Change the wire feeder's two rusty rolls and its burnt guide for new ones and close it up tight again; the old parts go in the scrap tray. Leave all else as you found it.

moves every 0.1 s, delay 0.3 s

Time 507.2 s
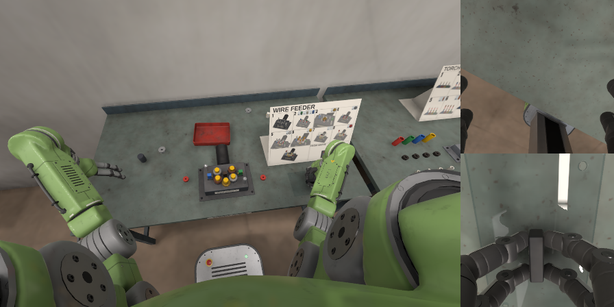C558 R593702338500600501514501401011t518485646i518512646m482512646r482486646e554633271 L377656312500600500579500561126t518574647i518426647m482426647r482574647e427614257 E492558

Rt500482498i500513501m500505501
Rt500484497i500512501m500502501r500500501
Ri500511500
Ri500510499
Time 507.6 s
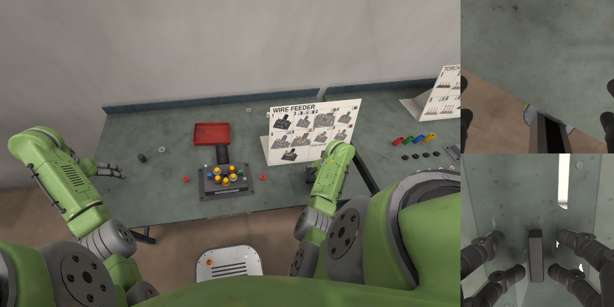C558 R593701338500600501514501401055t518458650i518528649m482519645r482479646e554633271 L377656312500600500579500561126t518574647i518426647m482426647r482574647e427614257 E492558

Ri500509499
Ri500509498
R500498499i500509498
R499490499i500509498
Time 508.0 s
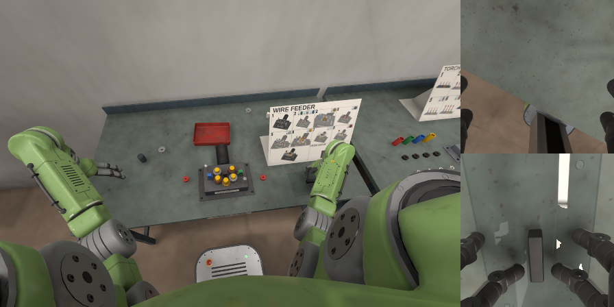C558 R593701338500600501514501401084t518442647i518542650m482522646r482479647e554633271 L377656312500600500579500561126t518574647i518426647m482426647r482574647e427614257 E492558

R497481499i500507498
R490471500500497500500
R482466501500493500500
R476466502500490500500i500501500
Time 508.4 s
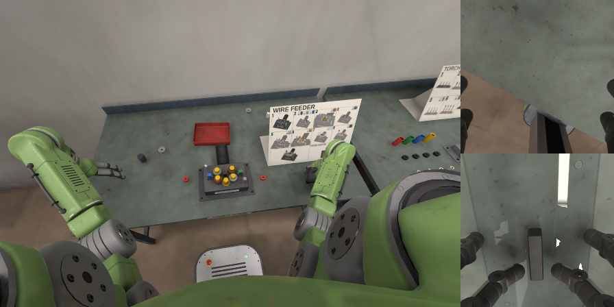C558 R593700338501600501514501401095t518442647i518553648m482522646r482479647e554633271 L377656312500600500579500561126t518574647i518426647m482426647r482574647e427614257 E492558

R472470503499489501500
R470471503499488501500
R469472504499487501500
R465478504500486501500
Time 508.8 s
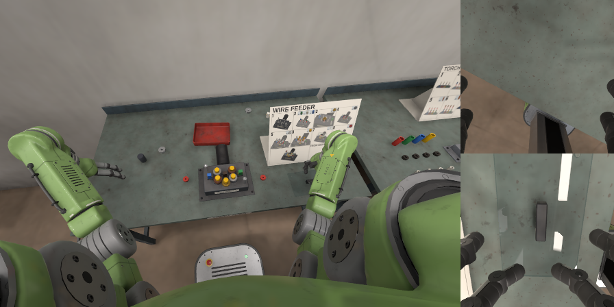C558 R586687339501600502523501403099t518442647i518557646m482521646r482479647e552630269 L377656312500600500579500561126t518574647i518426647m482426647r482574647e427614257 E492558

R461485504500484500500
R458489504499482500500
R457490505499482501500
R457491505500482501500
